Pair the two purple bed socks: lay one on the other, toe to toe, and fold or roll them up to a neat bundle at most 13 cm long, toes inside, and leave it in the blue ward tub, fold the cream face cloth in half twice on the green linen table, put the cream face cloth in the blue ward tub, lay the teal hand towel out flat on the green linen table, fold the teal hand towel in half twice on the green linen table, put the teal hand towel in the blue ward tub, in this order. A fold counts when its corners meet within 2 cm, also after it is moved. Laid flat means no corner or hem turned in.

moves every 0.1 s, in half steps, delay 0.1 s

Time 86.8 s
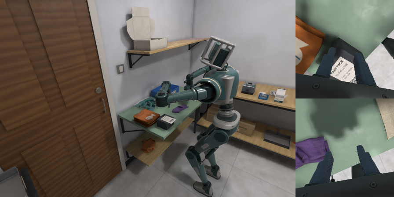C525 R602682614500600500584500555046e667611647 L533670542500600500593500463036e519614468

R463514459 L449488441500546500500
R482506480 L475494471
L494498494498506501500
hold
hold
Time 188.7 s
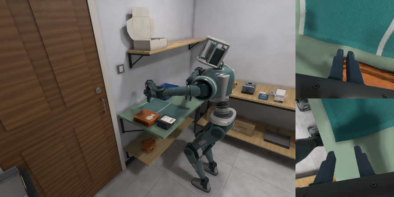C525 R596680590495600504423494564036e637623652 L495679590490599508576513436012e519621513

L585512426495498496500
L584512424
L584512424497500495500e499502432
L585512423e502500433
L586512425497500495500e504500441
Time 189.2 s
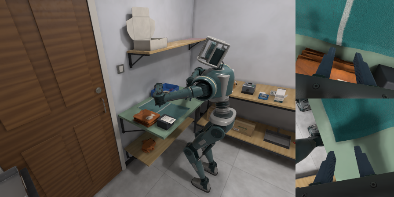C525 R596680590495600504423494564036e637622652 L518682570492600506576510436036e517623491

L585512423e508504448
L584510424495500496500
L585512423
L586512425498500497500
L579510429497500495500
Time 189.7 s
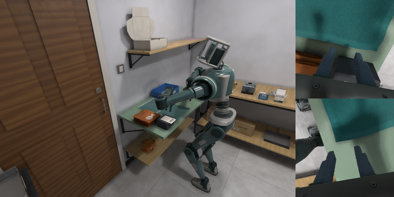C525 R596680590495600504423494564036e637623652 L541685549495600503576506436036e519624476

L552506453
L519502485
hold
hold
hold
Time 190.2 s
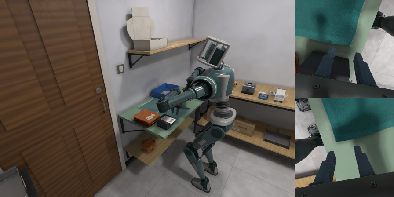C525 R596680590495600504423494564036e637622652 L553686539497600502577503436036e521626470

hold
R506532485499502498500 L512514500501500502500
R511564474 L522530499502502503500
R508570477500502500500e490538485 L521540500502502503500
R504562486e496532489 L513544499
